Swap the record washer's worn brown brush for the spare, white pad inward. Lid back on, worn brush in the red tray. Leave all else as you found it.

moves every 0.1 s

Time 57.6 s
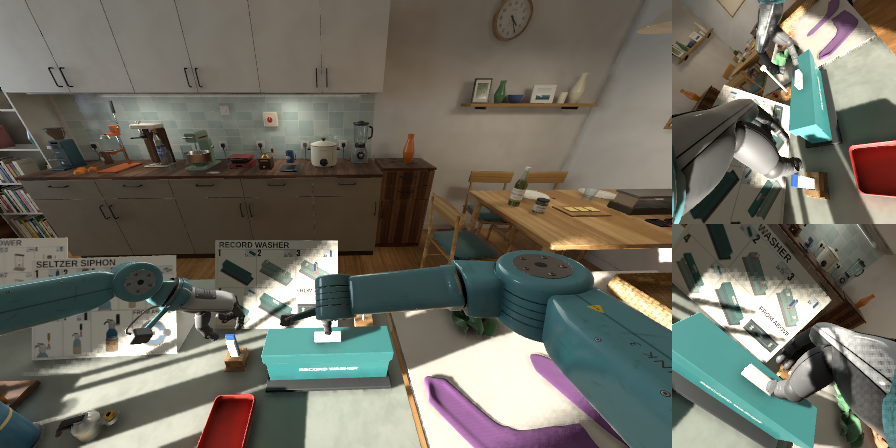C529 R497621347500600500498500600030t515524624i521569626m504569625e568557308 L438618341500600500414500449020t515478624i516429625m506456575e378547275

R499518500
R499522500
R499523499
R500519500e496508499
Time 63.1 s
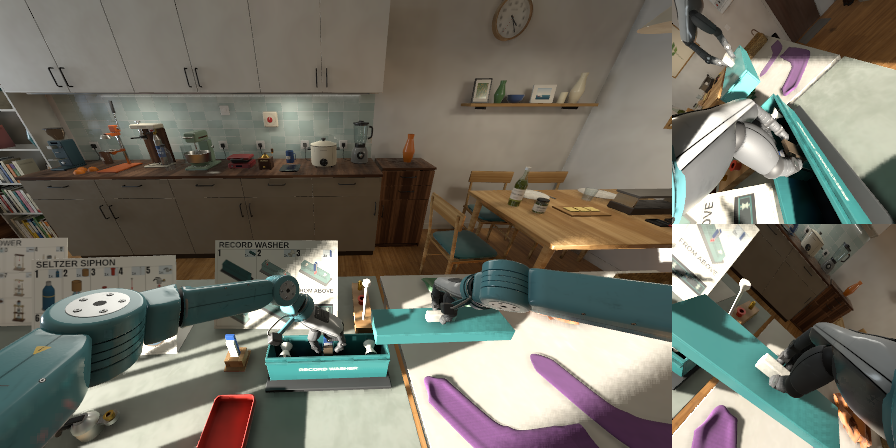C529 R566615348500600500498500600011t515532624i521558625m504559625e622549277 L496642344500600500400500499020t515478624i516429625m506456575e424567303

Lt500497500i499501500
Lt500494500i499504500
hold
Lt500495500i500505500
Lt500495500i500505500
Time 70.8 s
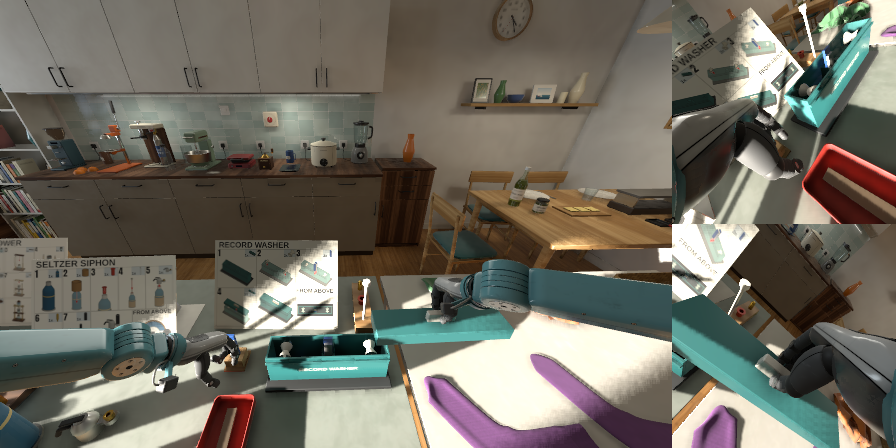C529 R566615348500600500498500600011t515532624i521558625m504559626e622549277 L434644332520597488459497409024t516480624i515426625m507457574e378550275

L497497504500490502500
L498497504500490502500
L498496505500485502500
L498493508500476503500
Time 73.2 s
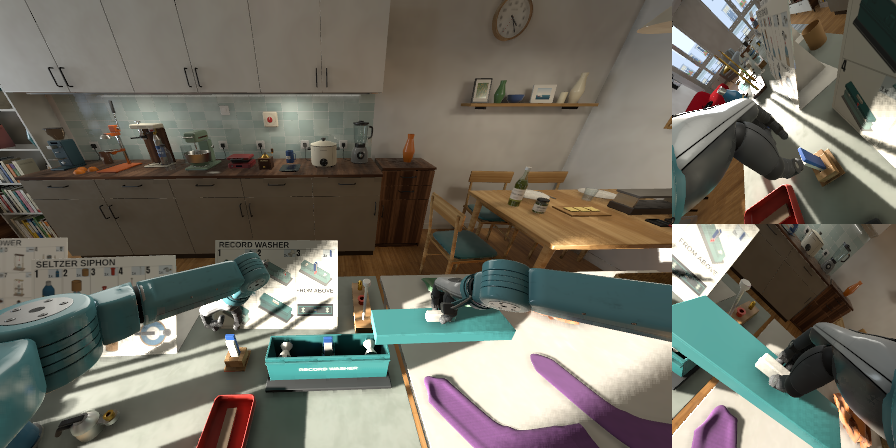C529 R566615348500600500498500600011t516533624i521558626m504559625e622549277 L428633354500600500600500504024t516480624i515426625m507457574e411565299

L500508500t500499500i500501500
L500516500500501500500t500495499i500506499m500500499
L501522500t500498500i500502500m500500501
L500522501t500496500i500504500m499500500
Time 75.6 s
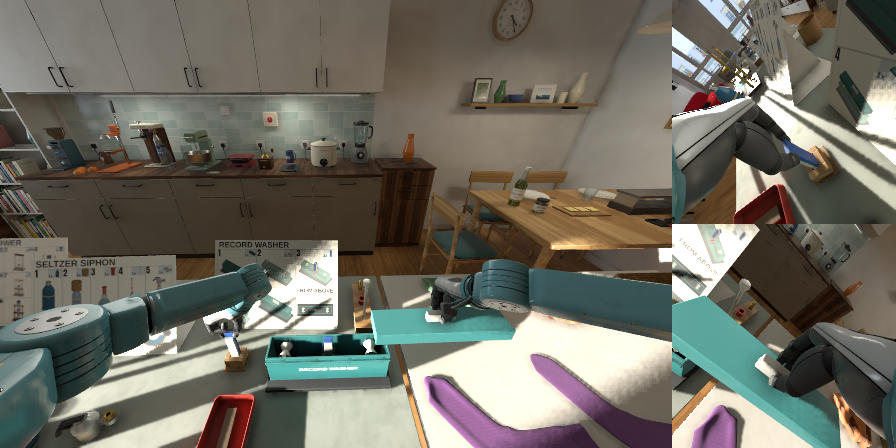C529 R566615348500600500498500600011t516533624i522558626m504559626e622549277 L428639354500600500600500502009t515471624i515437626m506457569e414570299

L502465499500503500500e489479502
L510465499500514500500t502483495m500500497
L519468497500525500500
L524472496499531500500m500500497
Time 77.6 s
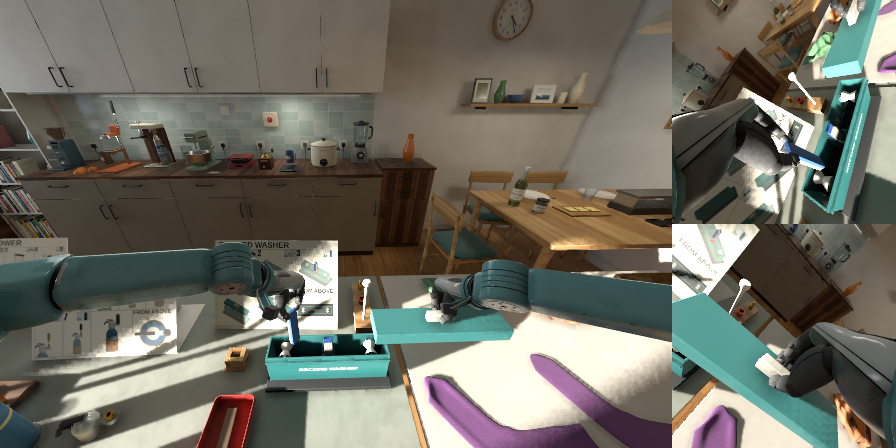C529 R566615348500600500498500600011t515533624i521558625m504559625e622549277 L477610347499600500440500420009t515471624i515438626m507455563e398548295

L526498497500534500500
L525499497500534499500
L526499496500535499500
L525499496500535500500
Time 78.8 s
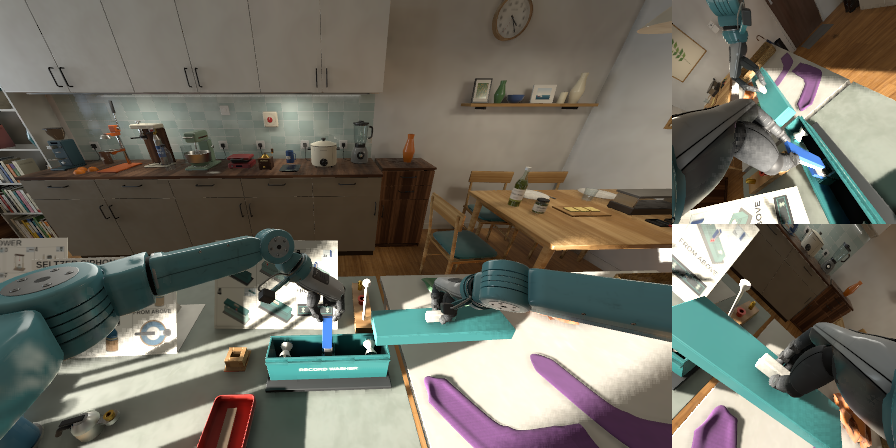C529 R566615348500600500498500600011t515533624i521558626m504559625e622549277 L497612344500600500400500498009t515471624i515438626m507455563e417556303

hold
hold
L499503499502500499500
L499507499503500497500
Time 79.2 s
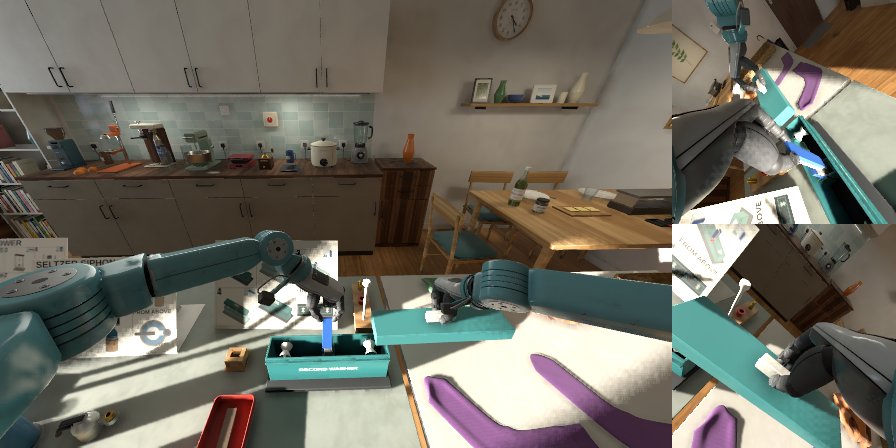C529 R566615348500600500498500600011t515533624i521558626m505559625e621549277 L497613344501600502400501498009t515471624i515438626m507455563e416556303

L499514499e496506498
L499519500501500499500
L500519504
L500517507
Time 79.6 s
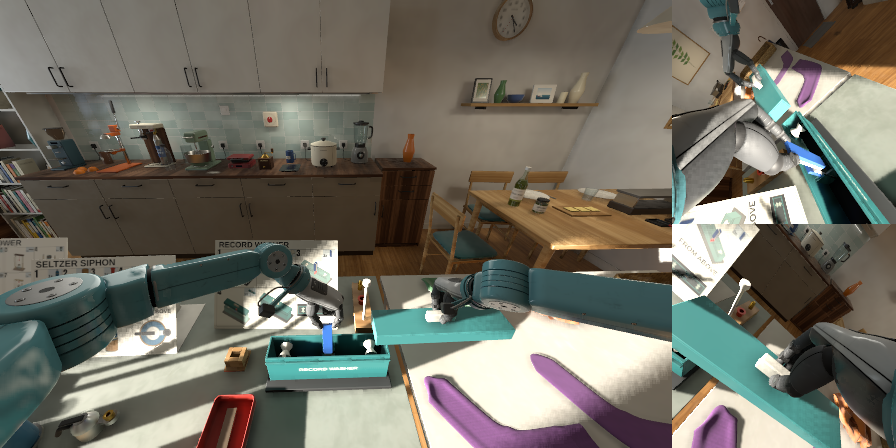C529 R566615348500600500498500600011t515533624i521558626m505559625e622549277 L497620345503600503400503498009t515471624i515438626m507455563e416560302

L500517505
L500519501
L500520498498500500500
L500521498496500500500
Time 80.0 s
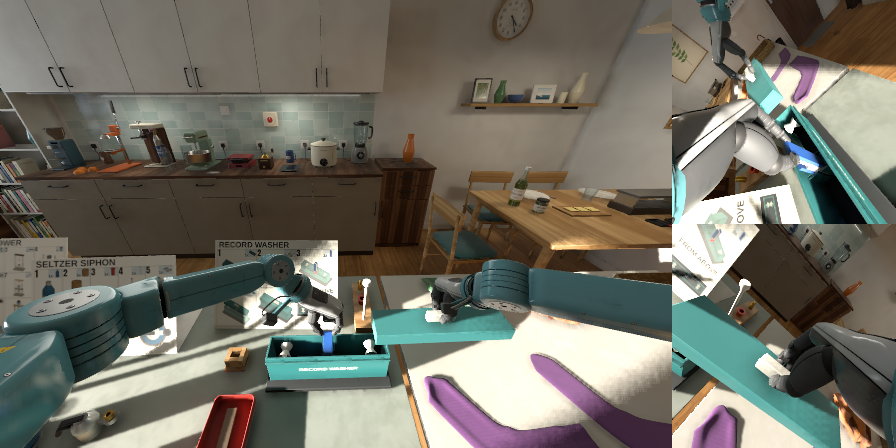C529 R566615348500600500498500600011t515533624i521558626m505559625e622549277 L497628345503600501400503498009t515471624i515438626m507455563e418565302

L500521498497500500500
L500521498
L500519499501500500500
L500518498503500500500e501506498
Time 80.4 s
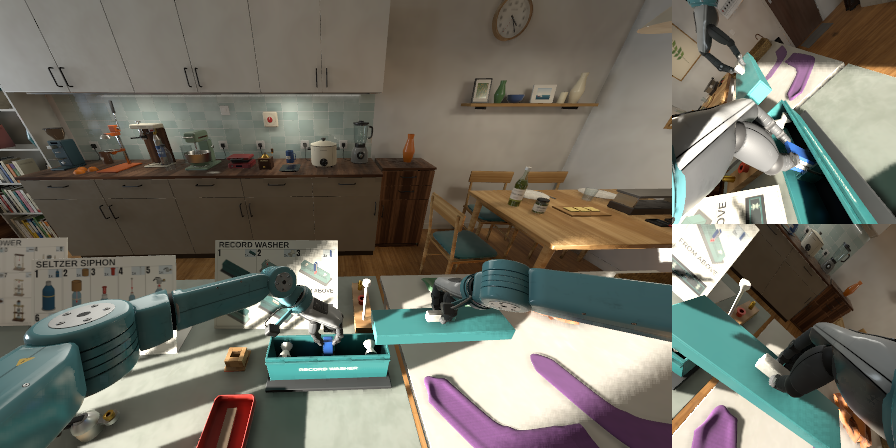C529 R566615348500600500498500600011t515533624i521558626m505559625e622549277 L497637345503600500400503499009t515471624i515438626m507455563e421570301

L500516498503500500500
L500513498503500500500
L500508499
hold
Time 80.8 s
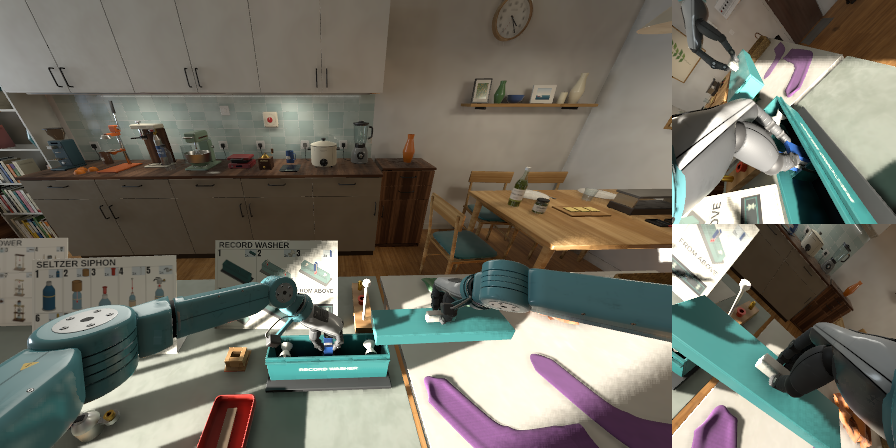C529 R566615348500600500498500600011t515533624i521558626m505559625e622549278 L497641344503600504400503499009t515471624i515438625m507455563e421572300

hold
L499503500t502487497i502512497
Lt501496499i501504499
Lt500501500i500499500
L499502500t500501500i500499500
Lt500502500i500498500
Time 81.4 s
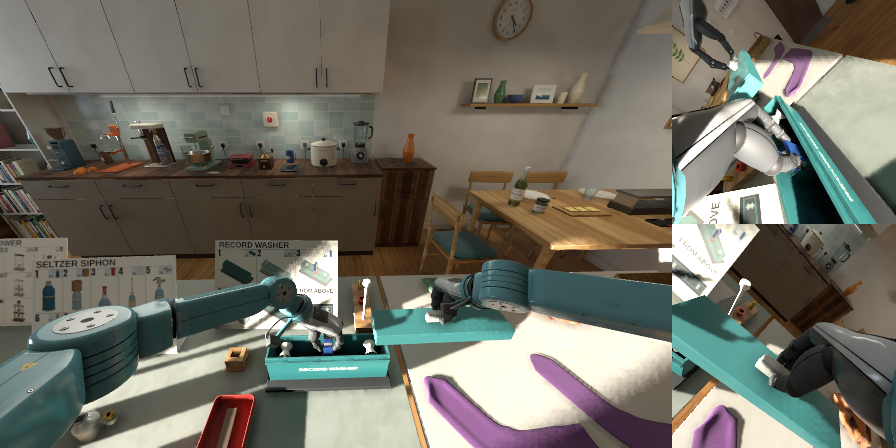C529 R566615348500600500498500600011t515533624i521558626m505559625e621549277 L497642344503600504400503499012t515473625i515435626m507455563e421572300

L500498500t500502500i500498500
L500491500t500506500i500494500m500500502
R499499500 L499483500t500508500i500491500
R492500499 L497472500m500502507
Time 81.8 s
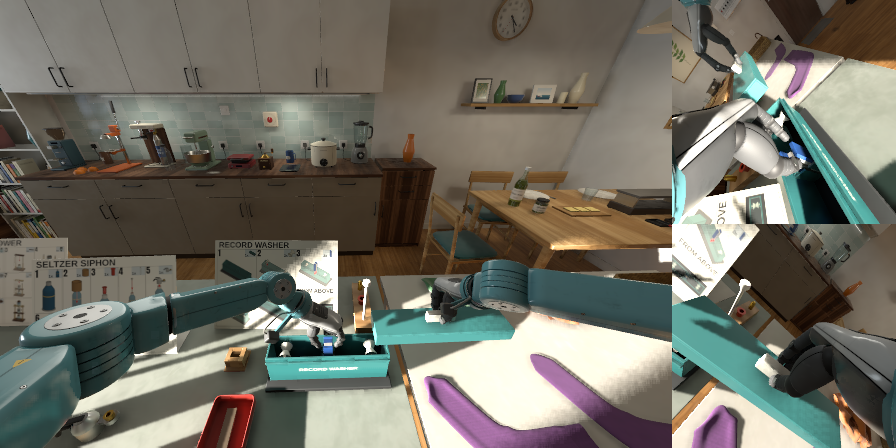C529 R566615348500600500499500600011t515533624i521558626m505559625e621549278 L496637344503600504400503499022t515479625i515428626m507456564e420570300

R483500499501500500500 L492464499499499500500t500503500m500502508
R470501498502500500500 L473467498499495500500t500501500m500501507e470477495
R459502497503500501500 L453477496499492500500m500499505e456480486
R447503496504500501500 L440486495499490501500e451486478
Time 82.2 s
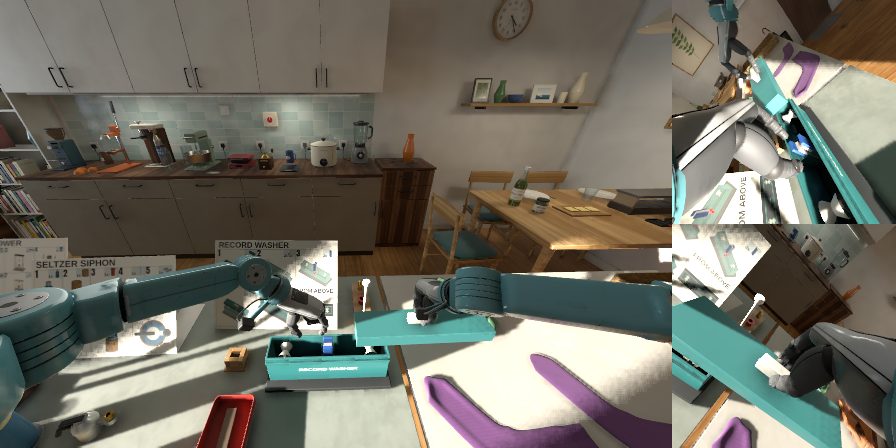C529 R552616347499600503499497600011t515533624i521558626m505559625e616551284 L482625343502600503400502490024t515481624i515426626m507457573e407562298

R439503496504500501500 L436490495498490501500e453490473
R436503496505500501500e455509535 L436491495498489500500e457491470
R435504496505500501500e450510532 L437492494498489500500e461491468
R435504495505500501500e447512528 L441492495499490501500
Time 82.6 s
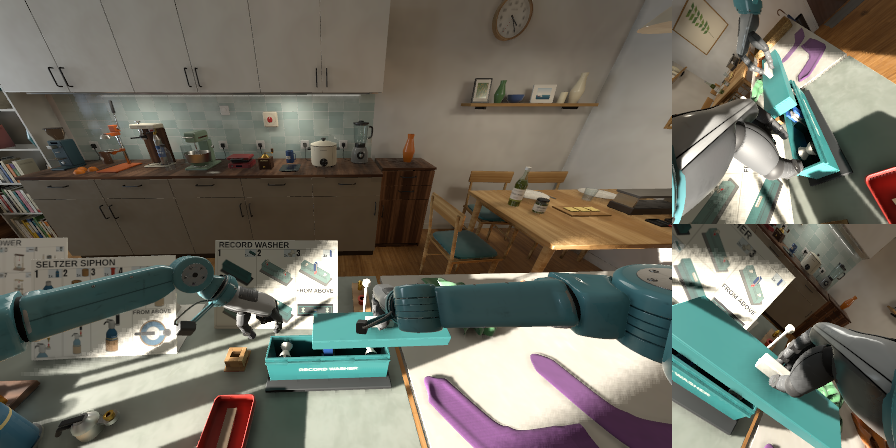C529 R525618346498599510499490599011t515533624i521558626m505559625e599555298 L456621341501600502403501475025t515481624i515426626m507456574e388558286

R437504495504500501500e445513523 L447492496499492501500
R444508496504500500500e448514517 L458494497498493501500
R452511497e454514510 L468496497499495501500
R465515497502500501500e465514505 L480498498499497500500
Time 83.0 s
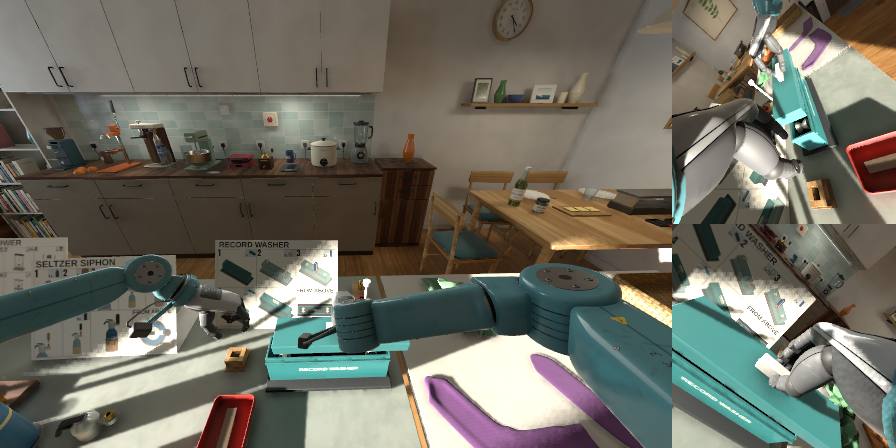C529 R502622345498599514499486599011t515533624i521558626m505559625e577561306 L439619340500600501406500466025t515481624i515426626m507456574e379556276

R476515498i499489496m500495498e476511502 L488498499499498500500
R486513499 L495499500
R492508500
R496503499 L500500500
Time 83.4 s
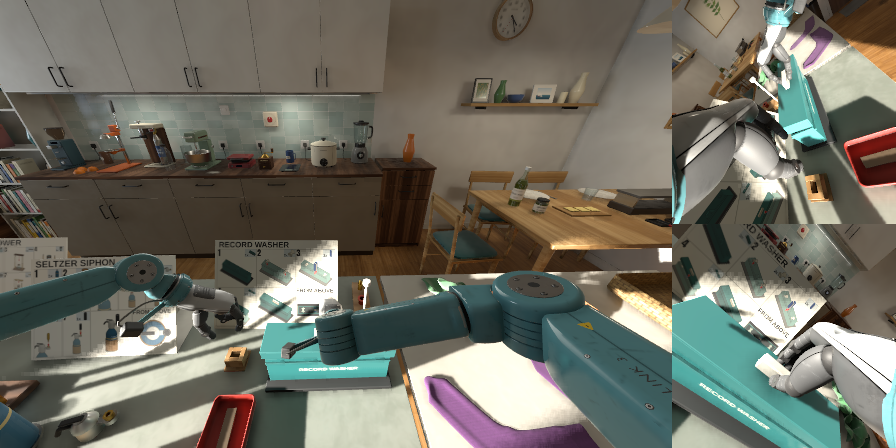C529 R497627345497599515499485599011t515533624i521558626m504559625e569564306 L437618340500600500406500465025t515481624i515426626m507456574e378555275

R499500500
hold
hold
R500503499500499500500
R500506498
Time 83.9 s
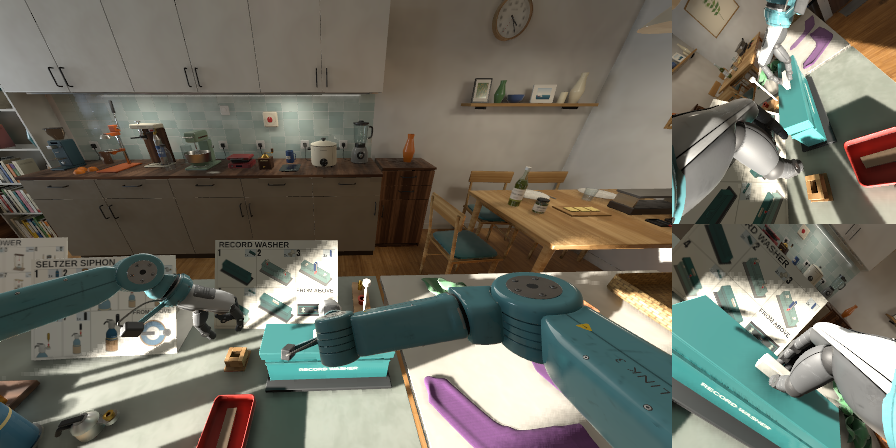C529 R496628345497599515498485599011t515533624i521558626m504559625e569565306 L437618340500600500406500465025t515481624i515426626m507456574e378555275

R501509499
R500508500
R500506501
R500502502
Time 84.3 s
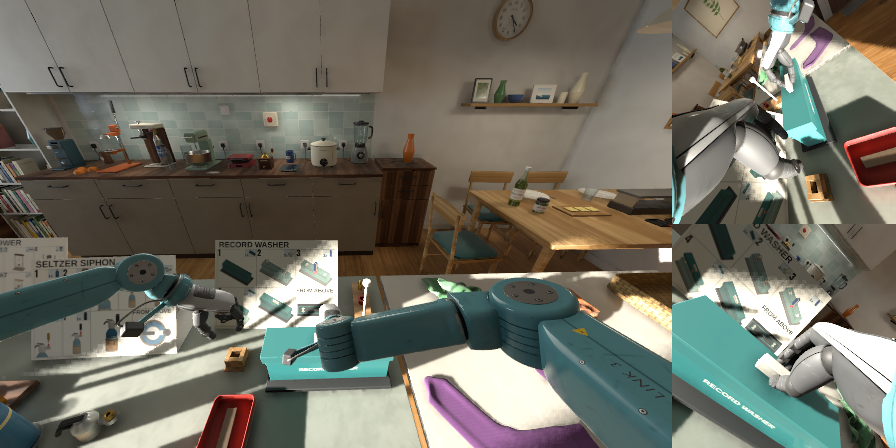C529 R496631345497599515498485599011t515533624i521558626m504559625e569567306 L437618340500600500406500465025t515481624i515426626m507456574e378555275

R500500504
R500500505499500500500
R500501505496500500500
R499502505493500500500
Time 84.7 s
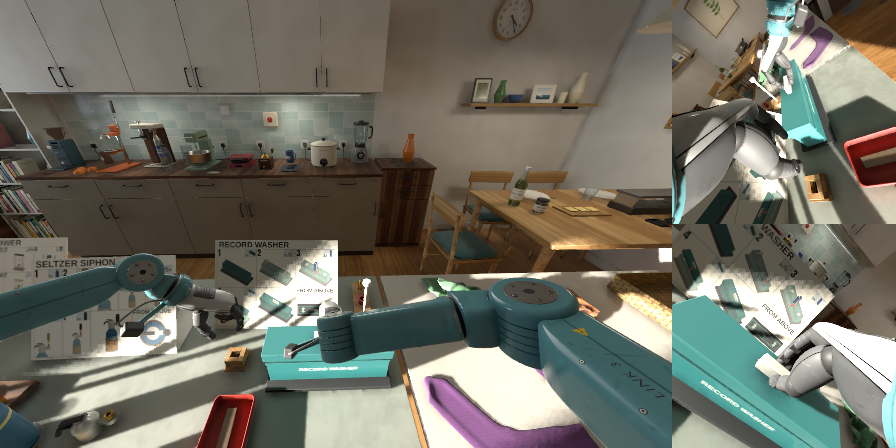C529 R497632347497599511498489599011t515533624i521558626m504559625e569567306 L437618340500600500406500465025t515481624i515426626m507456574e378555275

R499502504493500500500
R500502503494500500500
R500503501
R500502500498500500500
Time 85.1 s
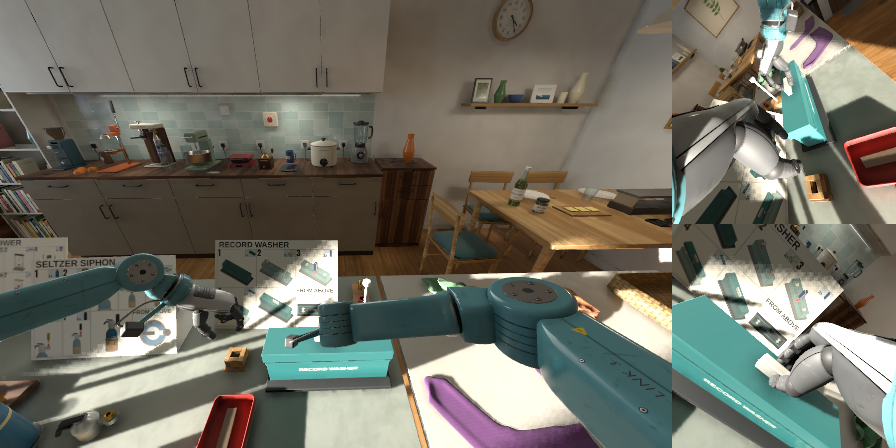C529 R496633348497600504498496600011t515533624i521558626m504559625e568567306 L437618340500600500406500465025t515481624i515426626m507456574e378555275

R500501499
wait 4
R501501499
hold
hold
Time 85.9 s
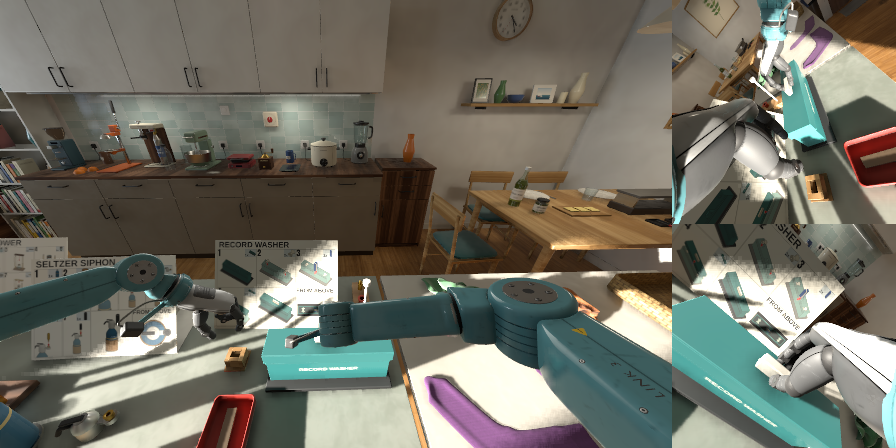C529 R497633347497600503498497600012t515532624i521559626m504559626e568567306 L437618340500600500406500465025t515481624i515426626m507456574e378555275

hold
R500501500t501508498i500494498m500498499
Rt500499500i500499500m500499500
Ri500501500m500501500
Rt500499500i500502500m500502500
Rt500498500i500502500m500503500
Rt500497500i500503500m500503500
Rt500491500i500510500m500509500
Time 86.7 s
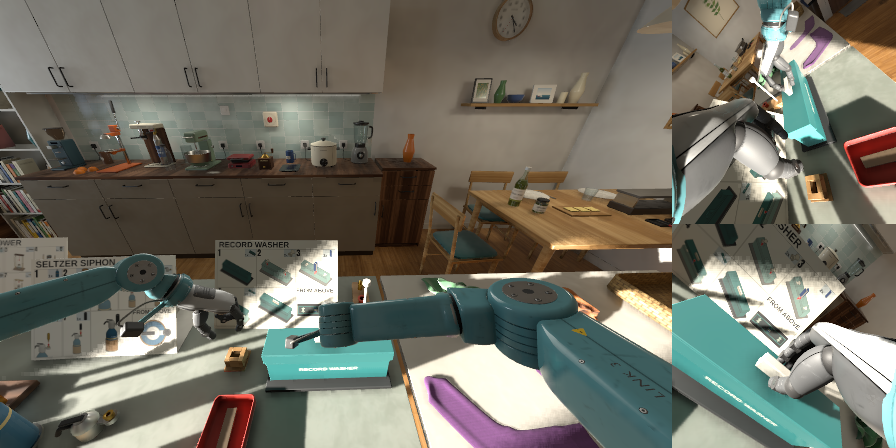C529 R497634347497600503498497600017t515529624i521561626m504562626e568567306 L437618340500600500406500465025t515481624i515426626m507456574e378555275

Rt500488500i500513500m500512500
Rt500492500
hold
hold
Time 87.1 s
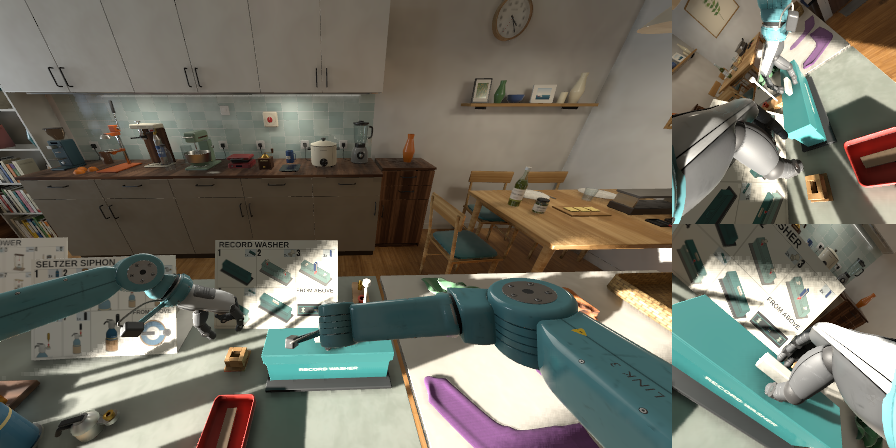C529 R497633347497600503498497600039t515519624i521574626m504574626e568567306 L437618340500600500406500465025t515481624i515426626m507456574e378555275

hold
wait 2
R500496500e500494501
R500488500
R501477499
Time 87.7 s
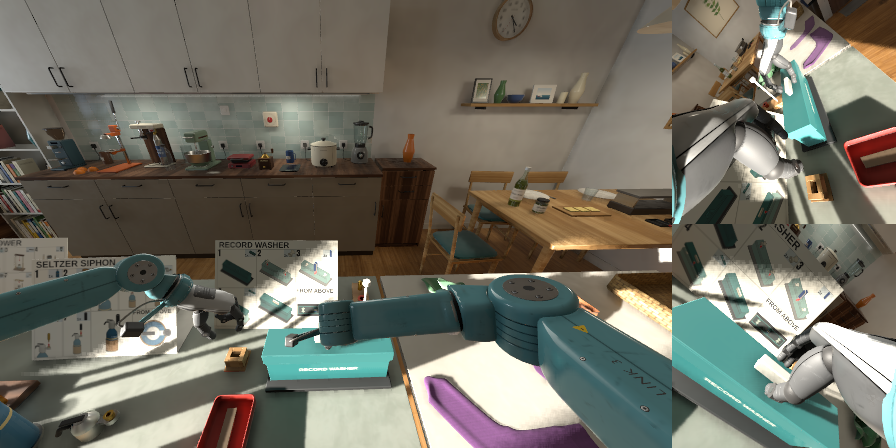C529 R496632347497600503498496600039t515519624i521574626m504574626e568565306 L437618340500600500406500465025t515481624i515426626m507456574e378555275

R504467497
R514463491
R531467480e535478498
R542474473
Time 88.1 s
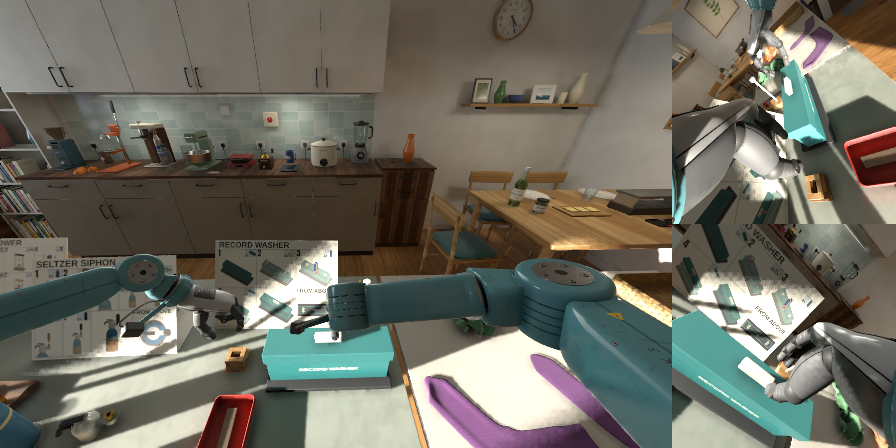C529 R503617343497600504498496600039t515519624i521574626m504574626e577558306 L437618340500600500406500465025t515481624i515426626m507456574e378555275

R543479471
R537483474
R529487480
R520492487
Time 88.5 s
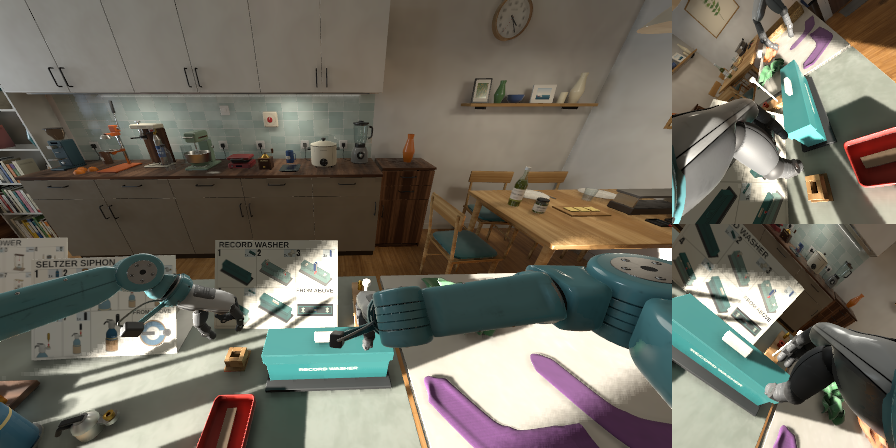C529 R518610332497600504498496600039t515519624i521574626m504574626e593553301 L437618340500600500406500465025t515481624i515426626m507456574e378555275

R513495492
R507498495
R503499498e502495499
hold
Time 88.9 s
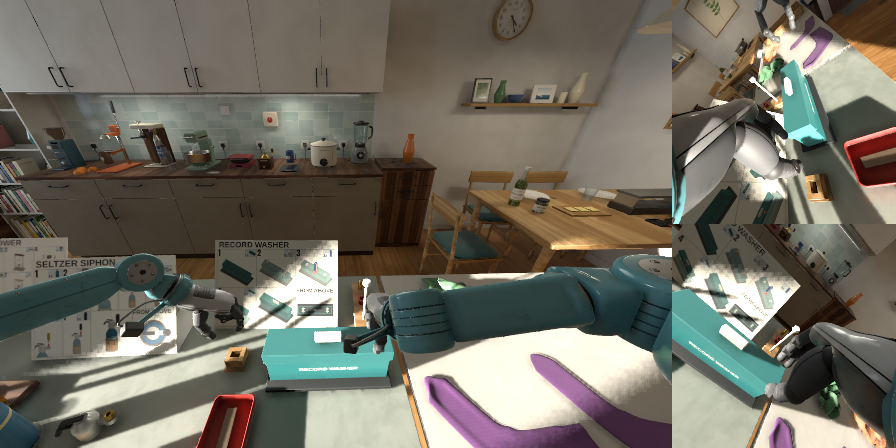C529 R522608330497600504498496600039t515519624i521574626m504574626e597552299 L437618340500600500406500465025t515481624i515426626m507456574e378555275

hold
hold
hold
hold
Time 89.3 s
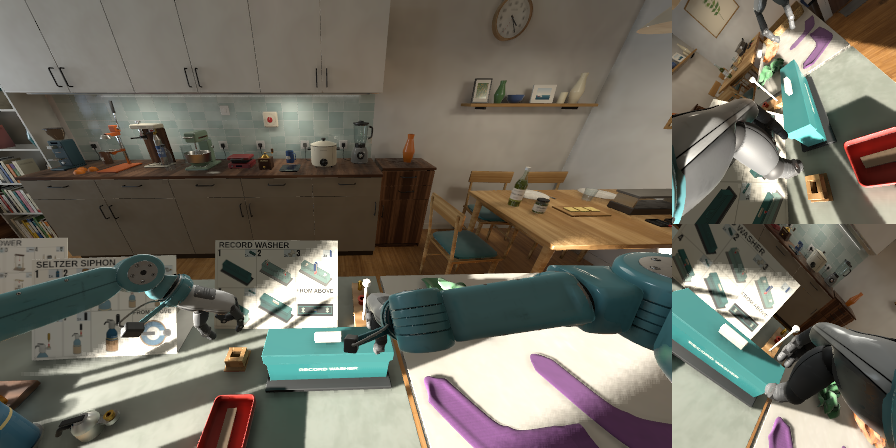C529 R522608330497600503498497600039t515519624i521574626m504574626e597552299 L437618340500600500406500465025t515481624i515426626m507456574e378555275

hold
hold
hold
hold
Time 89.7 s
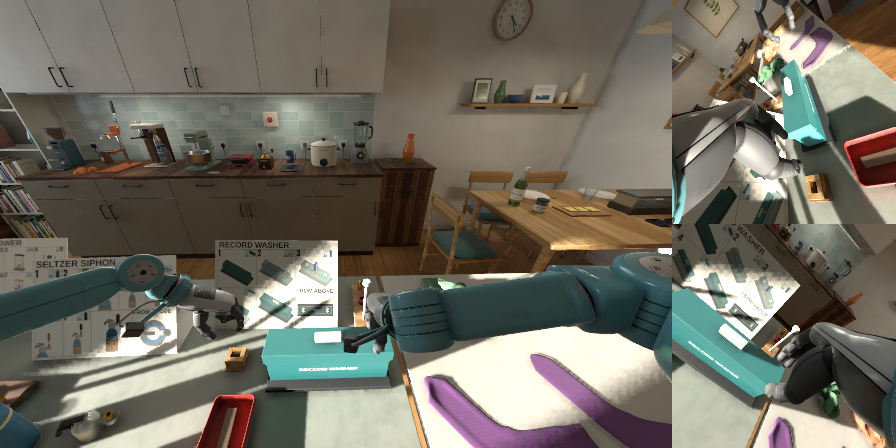C529 R522608330497600503498497600039t515519624i521574626m504574626e597552299 L437618340500600500406500465025t515481624i515426626m507456574e378555275

done
